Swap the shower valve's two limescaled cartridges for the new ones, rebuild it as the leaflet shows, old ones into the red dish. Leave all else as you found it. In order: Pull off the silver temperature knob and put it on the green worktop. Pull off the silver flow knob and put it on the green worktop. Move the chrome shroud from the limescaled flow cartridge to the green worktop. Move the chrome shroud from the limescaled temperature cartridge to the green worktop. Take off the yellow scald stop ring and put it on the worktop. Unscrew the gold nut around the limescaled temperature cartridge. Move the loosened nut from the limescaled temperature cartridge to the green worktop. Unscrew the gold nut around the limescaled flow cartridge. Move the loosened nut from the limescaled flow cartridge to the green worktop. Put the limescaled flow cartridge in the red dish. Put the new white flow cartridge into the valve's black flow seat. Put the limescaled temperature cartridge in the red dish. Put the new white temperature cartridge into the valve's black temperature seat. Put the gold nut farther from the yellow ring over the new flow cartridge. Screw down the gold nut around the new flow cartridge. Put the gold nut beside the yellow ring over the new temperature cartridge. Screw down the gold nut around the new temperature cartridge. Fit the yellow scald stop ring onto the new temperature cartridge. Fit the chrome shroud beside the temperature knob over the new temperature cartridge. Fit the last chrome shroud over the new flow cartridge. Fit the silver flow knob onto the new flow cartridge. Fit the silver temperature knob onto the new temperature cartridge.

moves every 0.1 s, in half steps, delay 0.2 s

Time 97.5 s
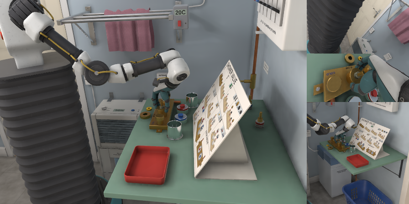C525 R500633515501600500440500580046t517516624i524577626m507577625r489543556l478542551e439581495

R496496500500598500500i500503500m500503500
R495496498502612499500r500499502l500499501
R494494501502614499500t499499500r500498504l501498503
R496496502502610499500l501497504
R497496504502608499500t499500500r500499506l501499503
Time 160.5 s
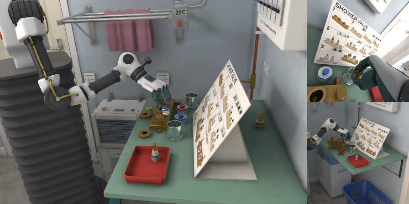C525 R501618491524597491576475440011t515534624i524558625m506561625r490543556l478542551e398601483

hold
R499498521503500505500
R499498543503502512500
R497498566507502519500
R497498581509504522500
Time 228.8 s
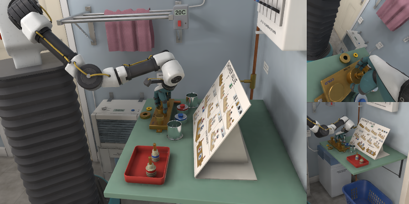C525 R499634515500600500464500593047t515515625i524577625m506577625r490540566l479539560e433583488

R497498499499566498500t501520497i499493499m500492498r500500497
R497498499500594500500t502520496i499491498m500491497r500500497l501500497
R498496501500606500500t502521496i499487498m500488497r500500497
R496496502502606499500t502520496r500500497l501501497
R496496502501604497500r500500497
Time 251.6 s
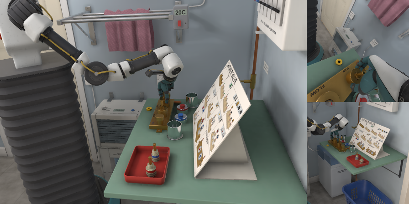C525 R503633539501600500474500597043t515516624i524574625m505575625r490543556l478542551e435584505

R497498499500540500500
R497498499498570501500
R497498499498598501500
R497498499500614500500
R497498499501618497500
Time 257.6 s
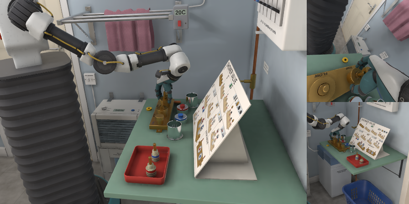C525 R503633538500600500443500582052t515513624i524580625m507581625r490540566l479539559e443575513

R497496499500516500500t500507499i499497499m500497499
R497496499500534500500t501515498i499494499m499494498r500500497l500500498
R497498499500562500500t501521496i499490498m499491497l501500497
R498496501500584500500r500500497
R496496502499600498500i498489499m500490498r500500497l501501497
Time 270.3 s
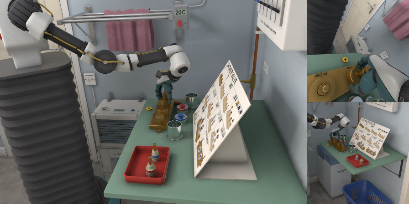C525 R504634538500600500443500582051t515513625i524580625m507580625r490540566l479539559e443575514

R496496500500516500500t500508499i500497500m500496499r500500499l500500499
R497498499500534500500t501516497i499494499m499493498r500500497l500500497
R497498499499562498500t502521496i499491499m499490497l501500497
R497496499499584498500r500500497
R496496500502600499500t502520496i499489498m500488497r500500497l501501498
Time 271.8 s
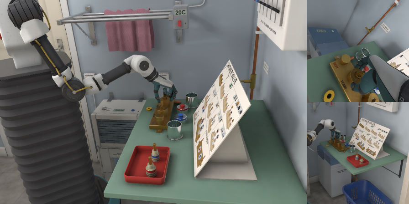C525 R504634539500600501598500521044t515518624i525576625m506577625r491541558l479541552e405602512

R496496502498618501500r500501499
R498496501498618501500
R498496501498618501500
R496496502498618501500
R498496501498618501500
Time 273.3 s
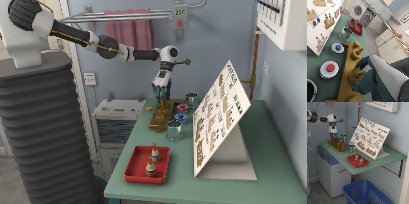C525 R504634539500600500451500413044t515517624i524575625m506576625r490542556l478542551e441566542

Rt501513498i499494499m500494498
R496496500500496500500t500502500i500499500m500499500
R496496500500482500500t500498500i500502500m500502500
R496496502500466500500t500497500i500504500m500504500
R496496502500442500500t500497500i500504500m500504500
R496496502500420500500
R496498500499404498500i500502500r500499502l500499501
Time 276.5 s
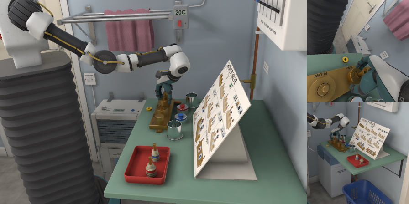C525 R504634538500600500443500582054t516512624i524581625m506581625r490540566l479539559e443575514

hold
Rt500505500i500495500m500495500
Rt500499500i500496500m500500499
R498496501500504500500t500503499i500499500m500498499
R498498501500518500500t501512498i500496499m500494498r500500498l500500498
R497498499499534498500t501520497i499493499m500491498r500500497
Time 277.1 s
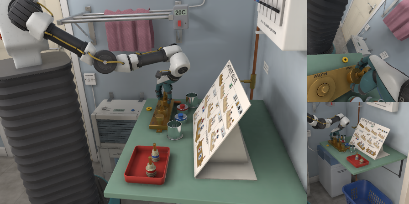C525 R503634539500600500443500582047t515515625i524576625m506577625r490540566l479539559e443575514

R497498499499560498500t502520496i499491498m500491498l501500497
R497496499500582500500t502520496i499490498m500490498r500500497
R496496500500600500500i499489498m499489498r500500497l501501497
R496496500500612500500r500500497
R496496502502616499500i498489499r500500497l500500498
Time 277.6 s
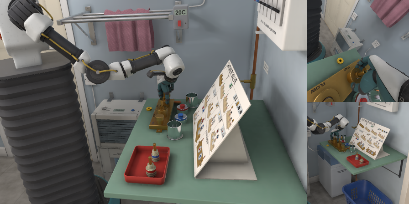C525 R504634539500600499478501598043t515518624i524576625m507577625r490540563l479539556e434585505

R496496502502618499500r500500497l500500498
R498496501499616498500
R498498501499616498500
R498496501499614498500r500501498l500501499
R497496499497612499500
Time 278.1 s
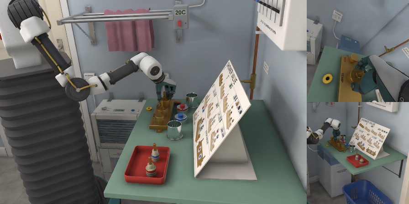C525 R503634539499600500570500572043t515518624i524576625m506576625r491540558l479540553e413599500

R497498499497612499500
R498496501498616501500r499501499l500501499
R498496501498618501500
R498496501496618502500
R496496502496618502500t501520496m501490498r500502499
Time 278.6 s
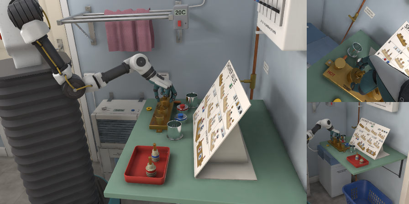C525 R504634539500600502598500481043t516518624i524576626m506576625r490541557l479541551e404602521

R496496502498618501500
R496496500500618500500
R496496500500618500500
R495496498498610501500t508519497i497489498m499489497
R500494500500590500500t512519497
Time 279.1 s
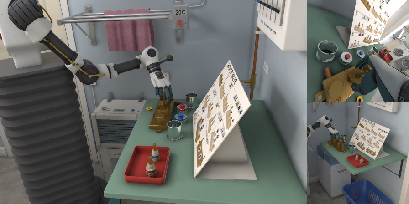C525 R504634539501600501535500406043t511518624i525576626m507577626r490543556l478542551e418591537

R503494501502576499500t516519497
R507494501502566499500t519519497i498488497m499494498
R509492500501546497500
R508494498502524499500
Rt518519497
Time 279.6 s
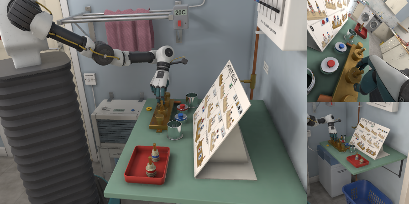C525 R502635539500600499461499408039t507520623i524575625m506572624r490543556l478542551e437571542

hold
hold
Rt511512499i498492499m500497499
R507494497501500497500t502502500i500499500m500499500
Rt500498500i500502500m500502500
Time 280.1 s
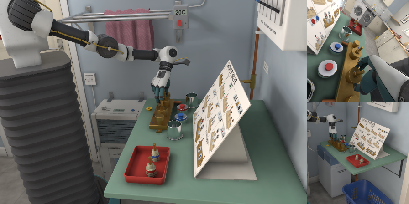C525 R502635539499600500452499412040t508519624i524576625m506573624r490543556l478542551e441566542

R505492497501498497500t501496500i500504500m500504500
R504480498501482497500t503492500i500508500m500508500r500499501l500499501
R500470500501464497500t506490500i500508500m501511500r500499502
R495464503502456499500t507492500i500505500r500498506l500498505
R495452503500444500500t505497500m501504500r500499504
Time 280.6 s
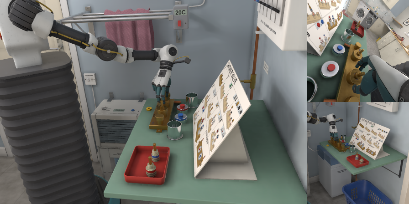C525 R504632538500600500459499409053t508512624i524582625m506580625r490542556l478541551e439568542

R497438504500430500500r500497504
R496438502500420500500t501501500r500498503l501499503
R496452500500414500500r500499503
R492470497499410498500t501501501r500500502l501500502
R488480494499406498500r500500502l500500502
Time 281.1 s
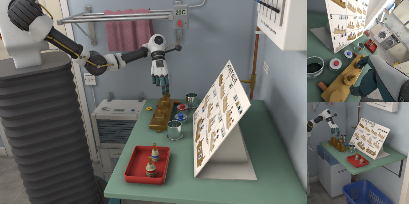C525 R503620539500600500514500401063t514507624i524585625m507586625r490539563l478539557e426584540

R485486492499408498500r500501502
R482490491499408498500l500500501
R477492489500408500500
R470494488500408500500
R462496490499408498500
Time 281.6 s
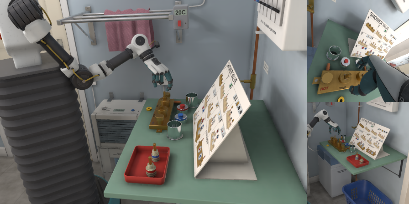C525 R500616537500600500581500442062t515508625i524585625m507586625r490540566l478539559e410597532

R455500495499408498500
R453504505500408500500
R454508516501408502500
R459514526501408502500
R467520532501408502500
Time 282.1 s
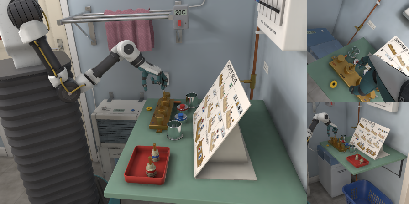C525 R491617536501600500598499519062t515508625i524585625m507586625r490540566l479539559e399604514

R475526530501410502500
R483532524501412502500
R490526516501434502500
R495512509501468502500
hold
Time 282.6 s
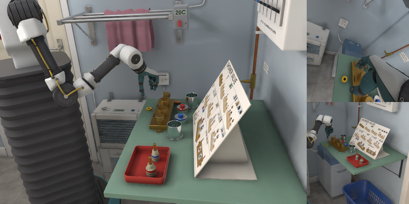C525 R484623542501600499557500582062t515508625i524585625m507586625r490540566l479539559e401603497

hold
R498498501
hold
hold
hold
hold
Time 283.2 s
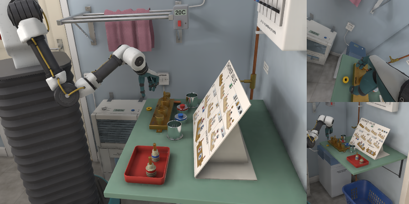C525 R484624543500600500550500587062t515508625i524585625m507586625r490540566l479539559e404602495

hold
R499498503
R500498504
hold
hold
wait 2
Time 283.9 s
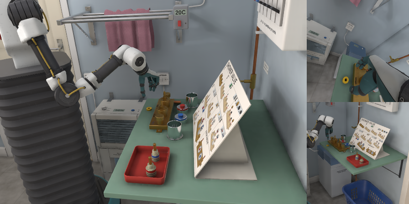C525 R484625543500600500550500587062t515508625i524585625m507586625r490540566l479539559e404602496

Rt500497500i498504501m499493499
Rt500491500i496511501m498479489
R498498501t500484499i494516499m499462468
Rt501483498i494515497m501467455
Ri495509497m501482465
Ri497504499
Rt500498500m500499494
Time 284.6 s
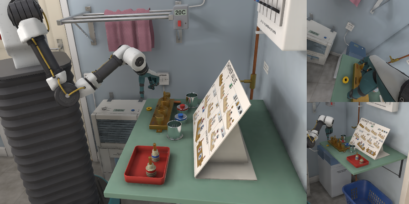C525 R484625543500600500550500587068t515491624i517603624m506545585r490540566l479539559e404602496

hold
Rt500502501i500498501
Rt500516501i500488502
Rt500511501
Rt500511500i500487499
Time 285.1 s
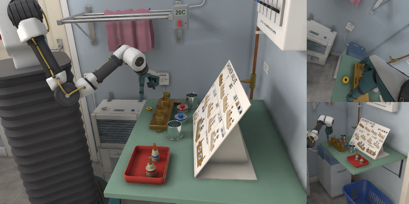C525 R484625543500600500550500587069t515489623i515604624m506543574r490540566l479539559e404602496

R498496501500498500500t500507495i500489491
R498508501t500511489i500488485
R498528501t501512483i501490484
R496546502500502500500t501510487i501491491
R498550501t500507492i500497496
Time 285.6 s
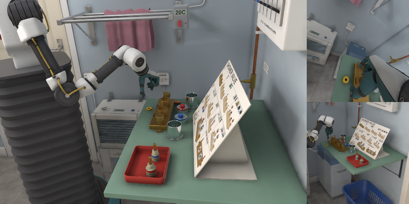C525 R484626543500600500549500587036t516510617i515581614m506543574r490540566l479539559e404602495

R498552501t499503497i500497499
R498552501501500497500t500501499
R498554501t500503499i500496499m500500499r500500499l500501499
R498552501t500501500i500500501m500501500r499500500l501500500
R498544501t500503500i500497500m500500499r500500499
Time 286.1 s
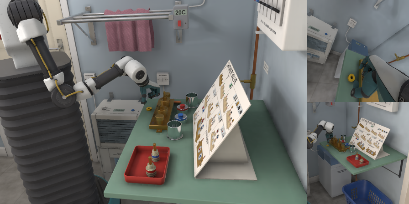C525 R484640543500600500550500587025t516519606i516574607m506543574r490540566l479539559e400603497

R498532501t501500501i500501501m500500501r500500501l500500501
R499522503
R501516502t500499500
R501510502
hold
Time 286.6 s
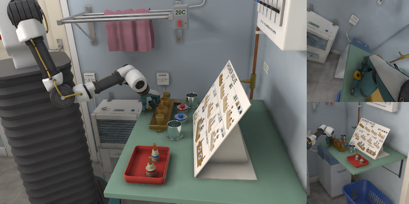C525 R484649543501600500550499587023t517521607i517573608m506543575r490540566l479539560e398604498

hold
R500500500t501505500i501495500
hold
Ri500495500
Rt500502500i500495500
Ri500495500
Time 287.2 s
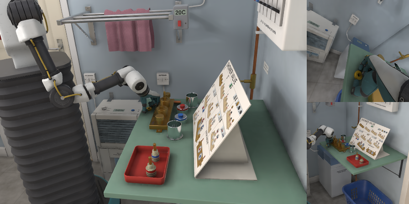C525 R484650543501600500550499587018t517524606i517570608m506543575r490540566l479539560e397604498

Rt500502500i501495500
Rt500503500i501495500
Rt500500499i500499499m500500499
Rt500502499i500497498m500500497r500501498l500500498
Rt500503499r500500497l501500497
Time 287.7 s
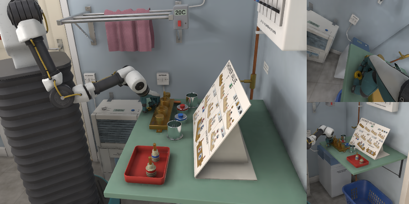C525 R484650543502600500550499587012t517526607i518564608m506543575r490540566l479539560e397604498

Rt501504499i501496499m500500497
R500500500i501495499m500500497r500500497l501500497
Rt500503499m500500497r500500497
R500492500m500500497r500500497l500500498
R500482500m500500497r500500497l500500498
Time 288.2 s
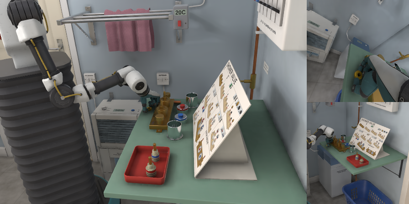C525 R484650543501600500550499587011t518527606i518564608m506543571r490540563l479539557e397604498

R501466502t500502498i501496498m500500497l500501498
R499448503i500496498m500501498r500501499
R499424503t500501499m500501500r499502500l500501500
R501406502i500497499
R506402499m500500502l500500501
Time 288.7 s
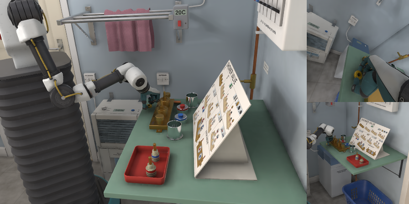C525 R484645543501600500550499587011t518528606i518564608m506544566r490540559l479540553e398604497

R514410497i501496499r500500501
R529422495i501496498
R539434494
R554452492
R562470490
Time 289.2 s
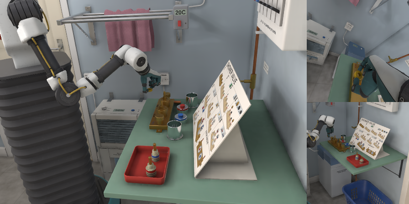C525 R487623542501600500550499587012t518528607i518564608m506544568r490541560l478540554e407601494

R564492489
R556510491
R533530495
R511538499
R496528502t499502499m500500499r500500499
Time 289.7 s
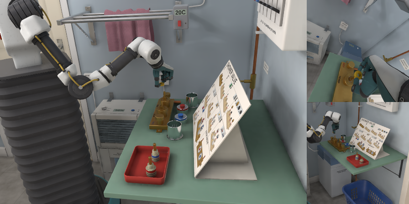C525 R501617539500600500550500587012t518527607i518564608m506544568r490541560l478540554e420594495

R496510502t499501499i500497499
hold
Rt500501499m500500501
hold
hold
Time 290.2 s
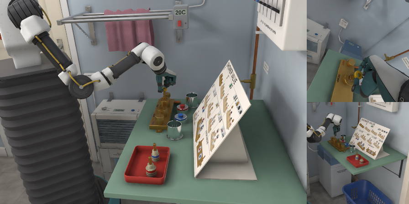C525 R504624539500600500550500587012t517527607i518564608m506544567r490541560l478540554e420595496

R496510502
R496524502
R496532502
R499530503
R498524501
R498516501
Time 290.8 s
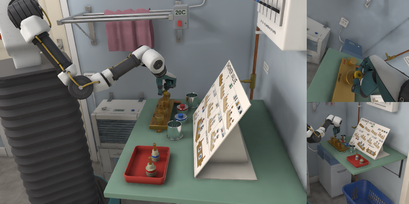C525 R504628539500600500550500587012t517527607i518564608m506544568r490541560l479540554e419595497

R498508501
hold
hold
Rr500500501
Rt500501500i500499500r500500501
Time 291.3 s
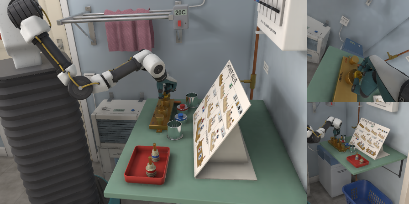C525 R504632539501600500550499587012t518527607i518564608m506544567r490541560l479540554e418596498

R496500502500498500500t500499500i500501500m500500501r500500499
R496496502t500496500i500503500m500500501r500500499
R496474502t499494501i499505500m500500501
R496448502t498490501i499511499m500500503r500500502l500500502
R498424501500502500500t499494499i499508499m500499505r500500503l500500503
